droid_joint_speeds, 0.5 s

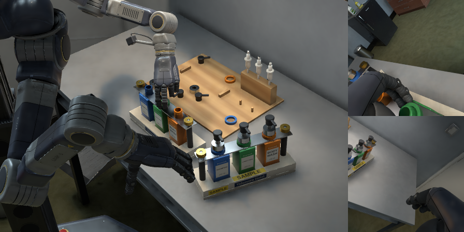R joints 106 57 -40 99 81 -108 -35, 271 -521 384, 0 0 -100, 98 20 0, 96, tips 15 -12 123, 21 106 124, 4 106 125, -13 107 122, -28 104 102. L joints 49 47 -95 94 78 -69 -61, 365 50 141, 0 0 -100, 21 98 0, 38, tips 15 -19 124, 24 -72 125, 6 -72 125, -10 -42 56, -22 -42 51. Torso joints 704. Base. Camera 212 -1287 1160, 10 77 -63, 98 -19 -7

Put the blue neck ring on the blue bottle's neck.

[0.00, 0.00, 0.00, 0.00, 0.00, 0.00, 0.00, 0.00, 0.000, 0.000, 0.000, 0.000, 0.000, 0.000, 0.000, 0.000, 0.000, 0.000, 0.000, 0.000, 0.000, 0.000, 0.000, -0.05, 0.05, 0.14, -0.01, -0.04, 0.04, 0.27, 0.50, 0.001, 0.004, 0.000, 0.000, -0.011, 0.000, 0.000, -0.010, 0.000, 0.000, 0.003, 0.012, 0.000, 0.005, 0.011, 0.001, 0.000, 0.000, 0.000]
